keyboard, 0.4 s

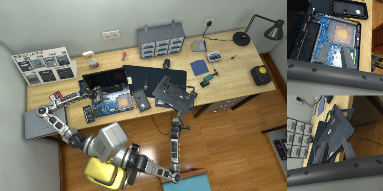R 307 1436 386, 35 42 84, 48 69 -54, 36. L -280 1394 524, 69 70 16, 23 0 -97, 30. Base. Camera 1511, 1 93 36, 100 -1 0

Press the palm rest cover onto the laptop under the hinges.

R> d2 f16 s6 i11 e3 j8 x3
